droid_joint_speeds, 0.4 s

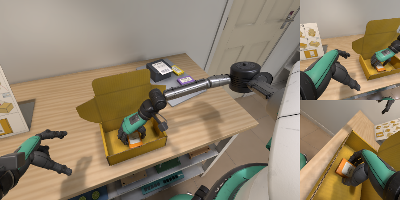R joints 78 41 -91 106 77 -45 -4, 442 -6 20, -1 0 -100, 36 93 0, 56, tips 16 6 124, 21 77 125, 4 77 125, -12 76 122, -27 73 109. L joints 46 86 -42 119 109 -41 18, 455 219 187, -7 -57 -82, -97 24 -8, 96, tips 15 12 123, 24 -106 124, 6 -107 125, -10 -40 66, -21 -39 60. Torso joints 283. Base. Camera 152 179 614, 51 -48 -72, -66 -75 3

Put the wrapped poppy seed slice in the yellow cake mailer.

[0.00, 0.00, 0.00, 0.00, 0.00, 0.00, 0.00, 0.20, 0.000, -0.019, 0.000, 0.000, 0.034, 0.000, 0.000, 0.036, 0.000, 0.000, 0.038, 0.000, 0.000, 0.046, -0.003, 0.00, 0.00, 0.00, 0.00, 0.00, 0.00, 0.00, 0.00, 0.000, 0.000, 0.000, 0.000, 0.000, 0.000, 0.000, 0.000, 0.000, 0.000, 0.000, 0.000, 0.000, 0.000, 0.000, 0.000, 0.000, 0.000, 0.000]
